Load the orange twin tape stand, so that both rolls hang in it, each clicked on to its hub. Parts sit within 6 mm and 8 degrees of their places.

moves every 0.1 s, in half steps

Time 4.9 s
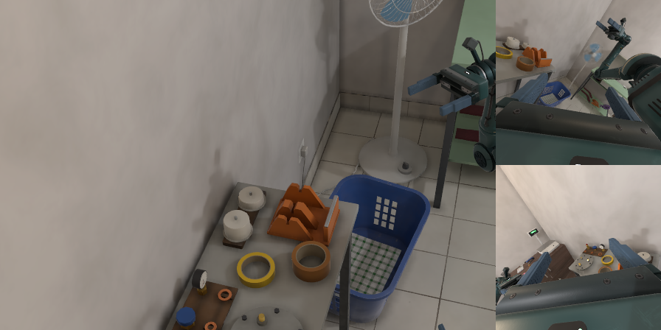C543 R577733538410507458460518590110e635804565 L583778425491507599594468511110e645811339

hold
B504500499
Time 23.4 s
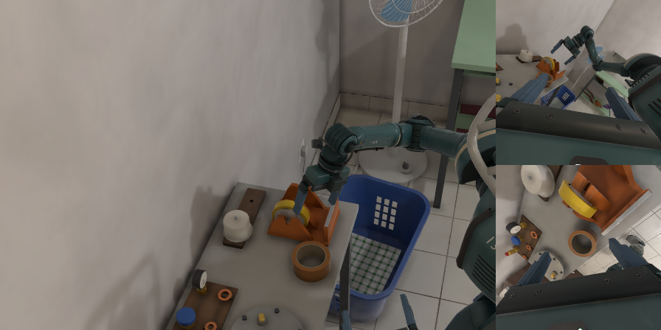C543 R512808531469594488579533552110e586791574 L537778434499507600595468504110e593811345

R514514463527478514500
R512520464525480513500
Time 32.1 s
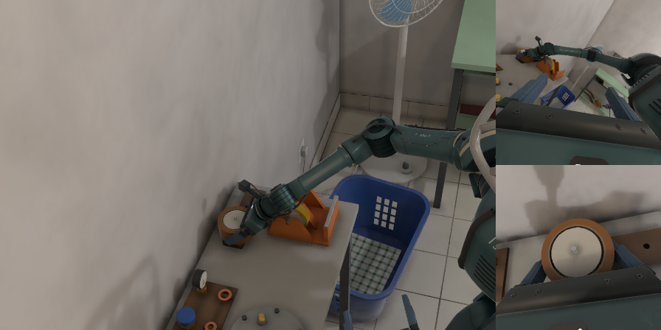C543 R456843551434572523532499595101e559779561 L538778434499507600595468504110e594811345

R505484498492502492500
R505462498491506492500
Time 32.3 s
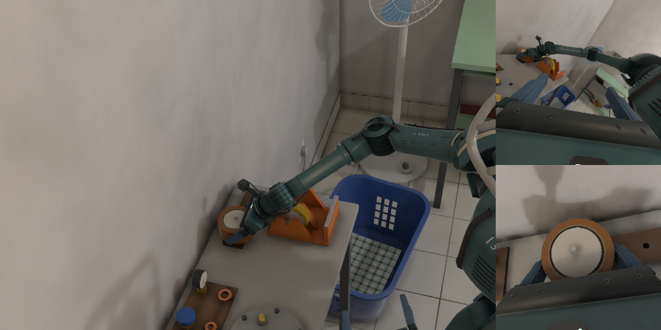C543 R456842551436574521532500595101e559778562 L537778435499507600594467504110e593811345

R505450498484512491500
R509454500479518489500
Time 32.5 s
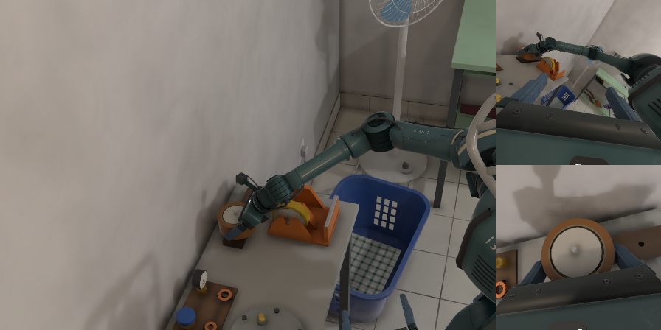C543 R457837550440577519536505593101e559775563 L537778434499507600595468504110e593811345

R513462506475522487500
R516464507473522486500
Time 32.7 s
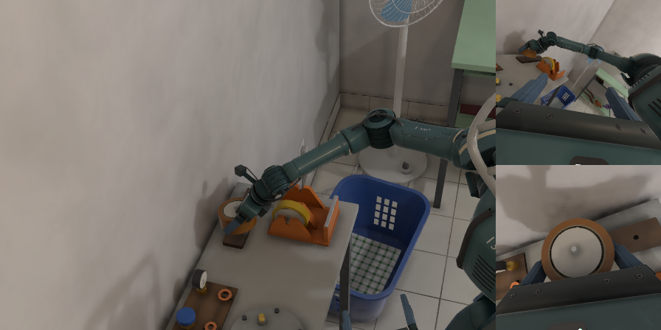C543 R458833551445582516544512589101e559773563 L537778434499507600595468504110e593811345

R523464508473522486500
R527466508473522486500
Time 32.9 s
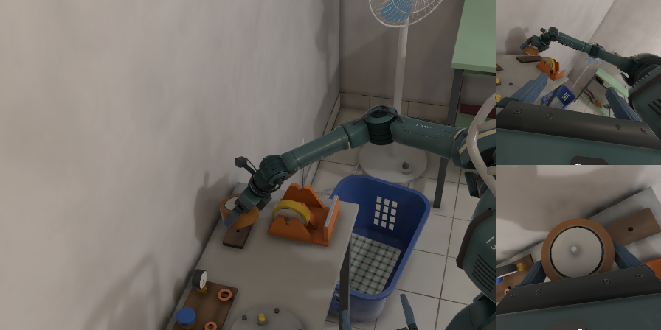C543 R461829551451586512552518583101e560771565 L537778434499507600595468504110e593811345

R529466508475522487500
R531468509475522487500
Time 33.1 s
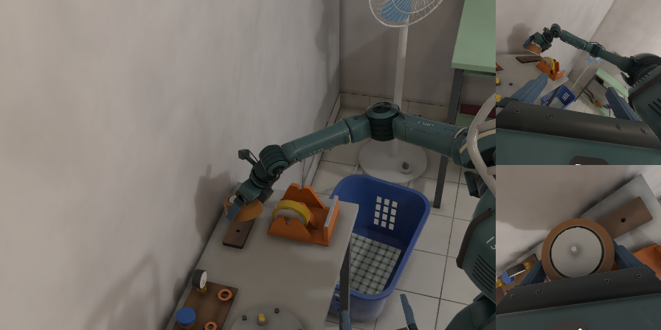C543 R464825552456589507560524576101e561770567 L537778434499507600595468504110e593811345

R535472511473522486500
R536472512473524486500
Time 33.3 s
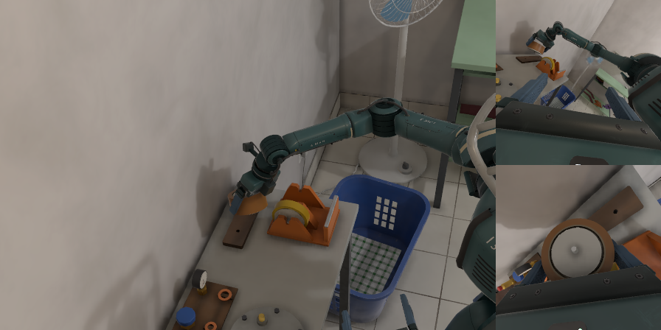C543 R468822553461592501567528568101e563769569 L537778434499507600595468504110e593811345

R538474512473524486500e522486520
R541476511473522486500e521482522
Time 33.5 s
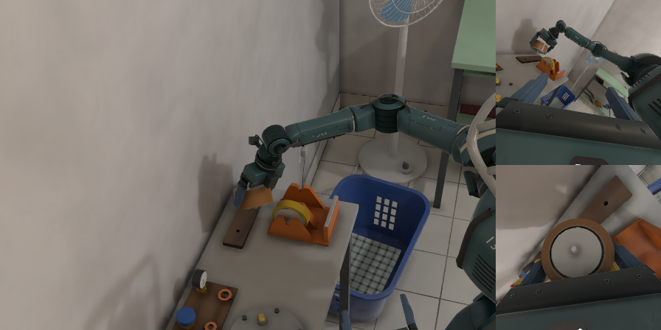C543 R472819554465594494575531558101e566767571 L537778434499507600595468504110e593810345

R541478511473520486500e522490520
R543478512474522484500
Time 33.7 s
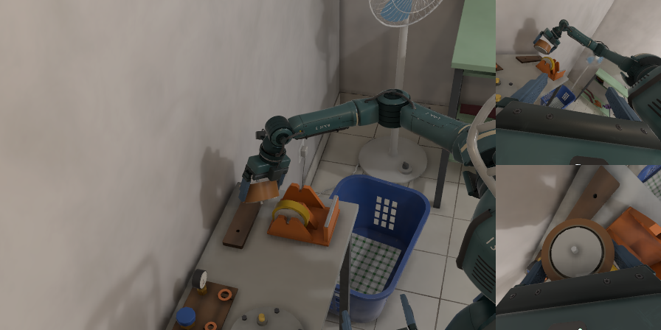C543 R477816555469594487581533549101e568766573 L537778434499507600594467504110e593811345

R543480512473522486500
R541484511473522486500
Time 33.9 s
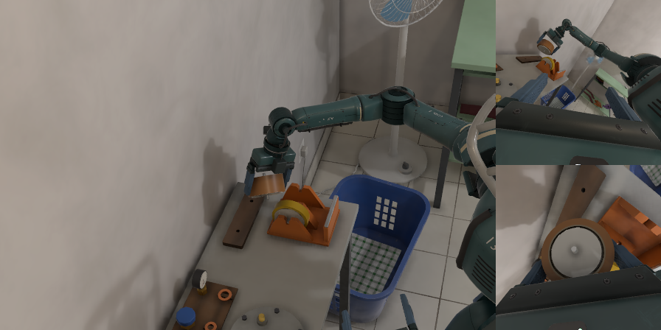C543 R481814556472594482585533541101e572765576 L537778434499507600595468504110e593811345

R540488513473522486500
R539488511473522486500
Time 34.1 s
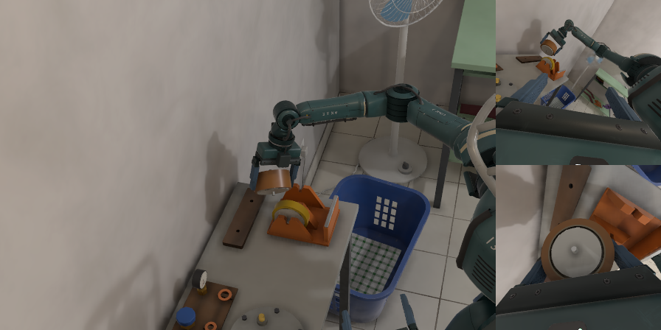C543 R486813558476593472591532527101e575765578 L537778434499507600595468504110e593811345

R537490510473522486500
R537494510474522484500
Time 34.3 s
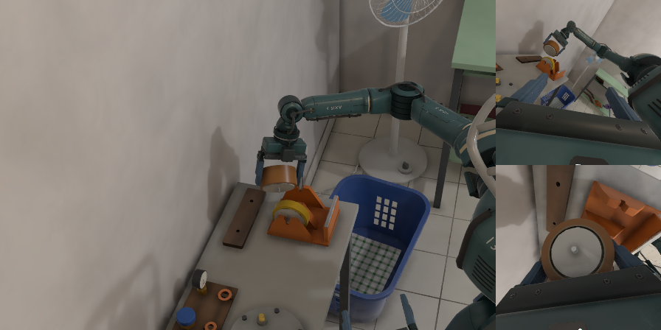C543 R490811559478591464594529516101e578765579 L537778434499507600595468504110e593811345

R535496509473522486500
R532498507473522486500
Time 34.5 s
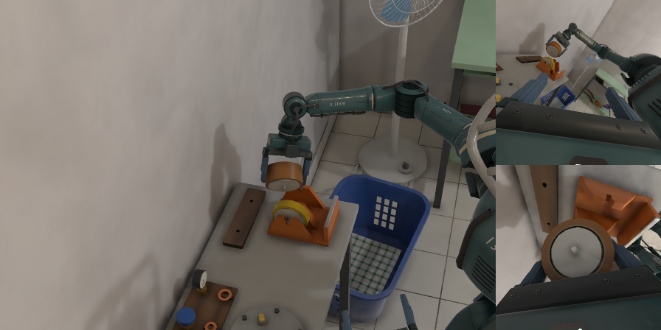C543 R494811560479588457597525505101e581765581 L537778434499507600595468504110e593811345

R527502508473522486500
R524504506473522486500
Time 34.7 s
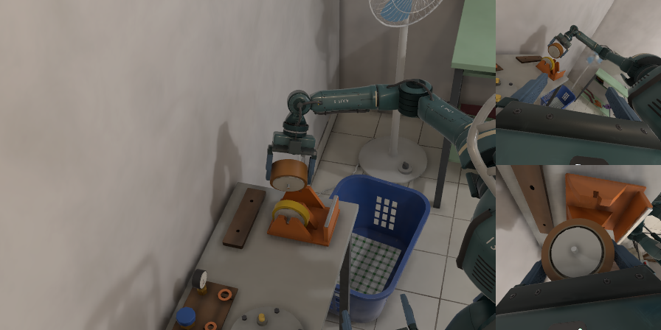C543 R498811561480584450598520494101e584766582 L537778434499507600595468504110e593811345

R522508505473522486500
R518510504473522486500
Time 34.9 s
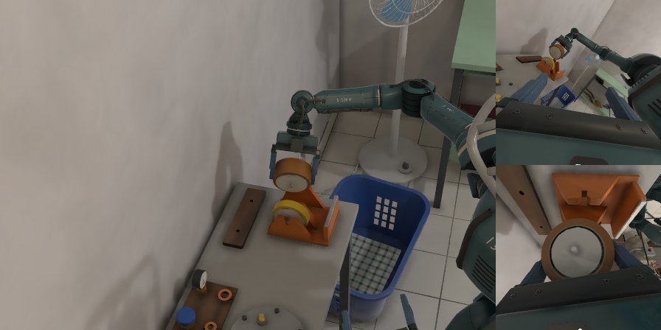C543 R499812561480581445598515486101e586767583 L537778434499507600595468504110e593811345

R513512501475520487500
R507514499477518488500
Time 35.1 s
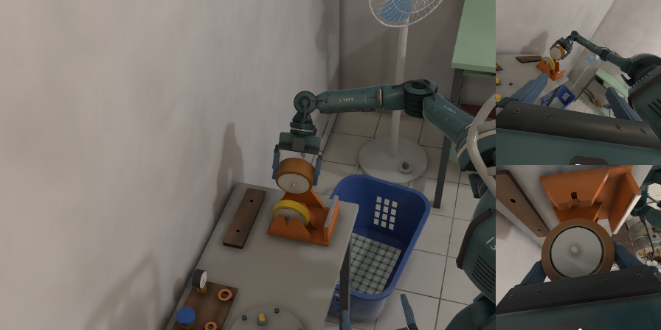C543 R501813561479575437597507475101e587768583 L537778434499507600595468504110e593811345

R504512500482516490500
R503508499489510495500
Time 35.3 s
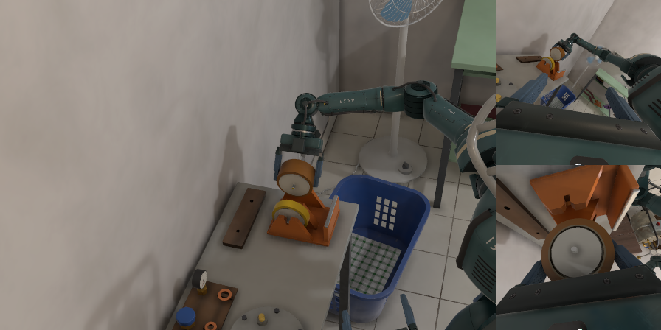C543 R502815561477571433595501469101e588769583 L537778434499507600595468504110e593811345

R503504499495504498500
hold
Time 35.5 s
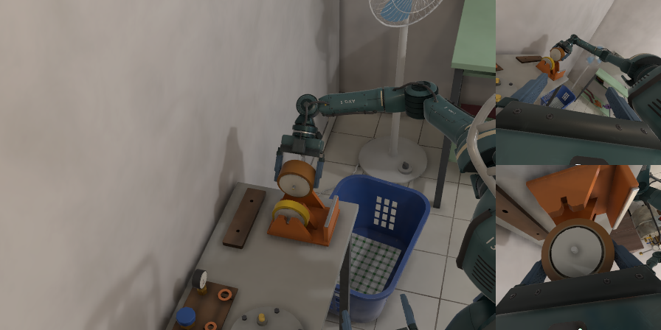C543 R502816561477569432594499467101e588769583 L537778434499507600595468504110e593811345

R500500500
hold
hold
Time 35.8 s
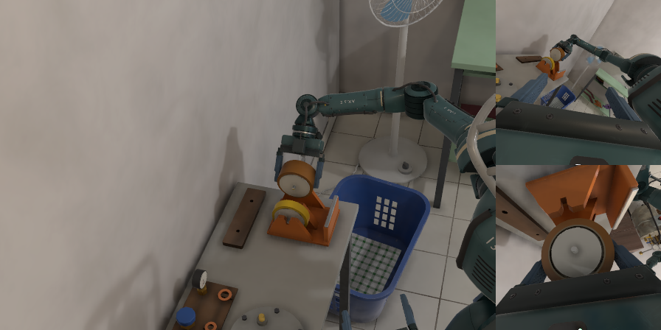C543 R502816561477569432594499467101e588769583 L537778434499507600595468504110e593811345

R497508501498502504500
R497518503496502505500
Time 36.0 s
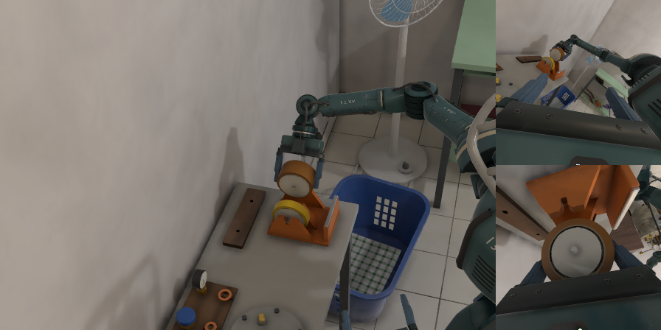C543 R502816561476569431594500467101e588769583 L537778434499507600595468504110e593811345

R499528502
R498534499
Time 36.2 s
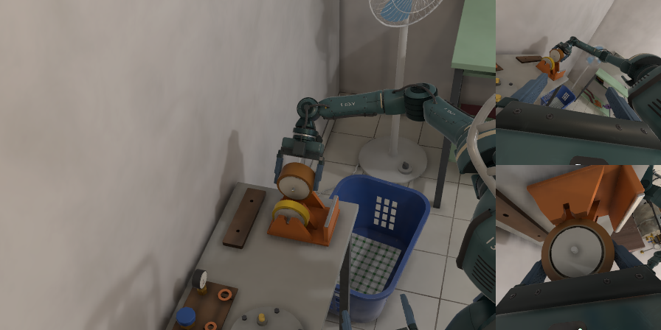C543 R502820562475567431594500466101e588771583 L537778435499507600595468504110e593811345

R500546500
R502552501
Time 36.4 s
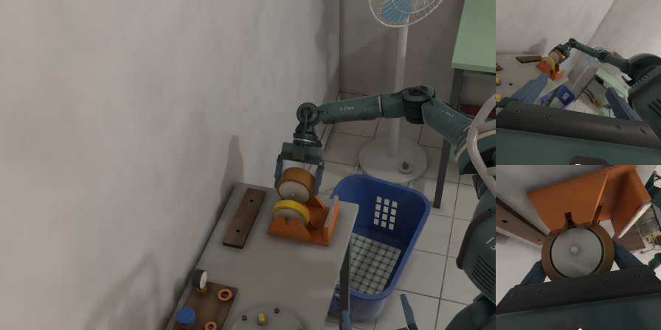C543 R501824562475568431594500466101e587773582 L537778434499507600595468504110e593811345

R502546501
R500534500
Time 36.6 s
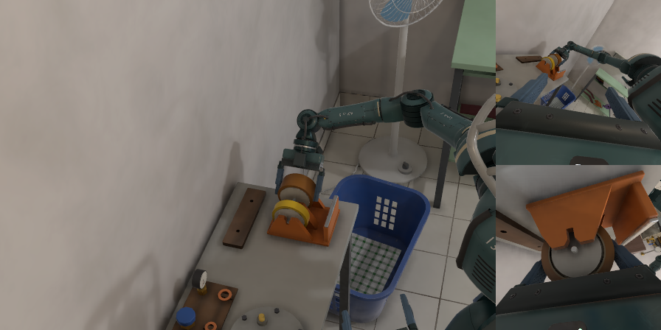C543 R501830562475567431594500466101e586775581 L537778435499507600595468504110e593811345

R500526500
R501524498
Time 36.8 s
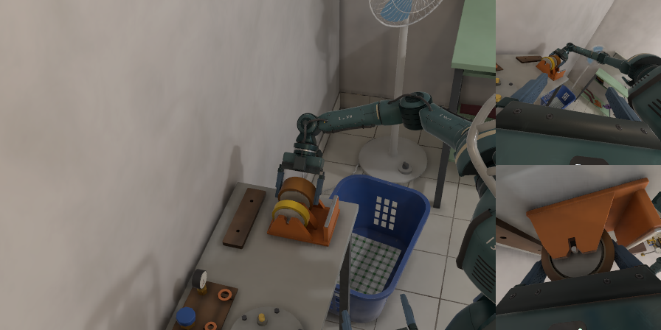C543 R501833561475568431594500466101e585776581 L537778434499507600595468504110e593811345

R502514501
hold
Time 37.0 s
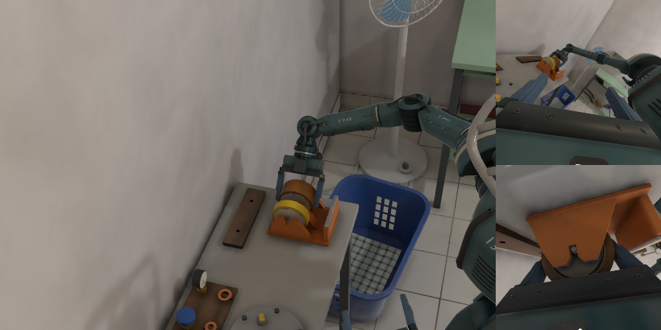C543 R501835561475567431594500466101e585777580 L537778434499507600595468504110e593811345

hold
R500500500500500500510
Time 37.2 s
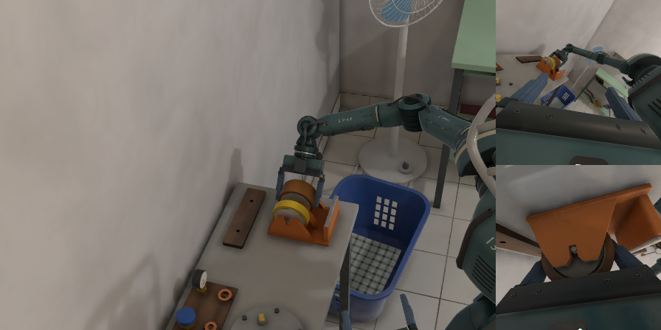C543 R501835561475567431594500466101e585777580 L537778434499507600595468504110e593811345

hold
hold
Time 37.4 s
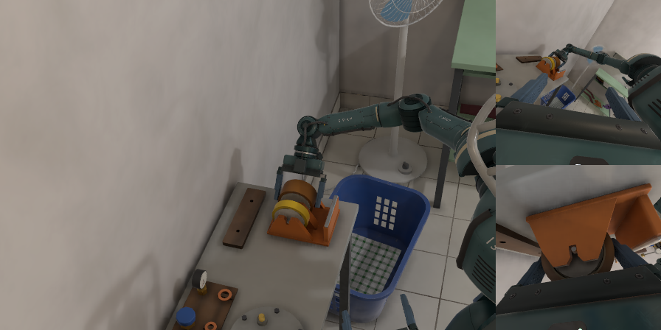C543 R501835561475567431594501466110e585777580 L537778434499507600595468504110e593811345

hold
hold
